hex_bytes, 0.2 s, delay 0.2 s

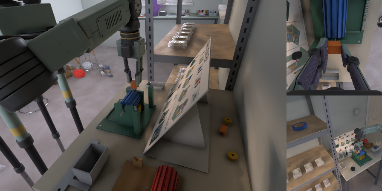R -49 283 557, 0 100 0, -94 0 34, 25. Base. Camera 435, -3 54 84, 100 5 0

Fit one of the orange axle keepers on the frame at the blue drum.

8017FE80C800800800DA9800800800
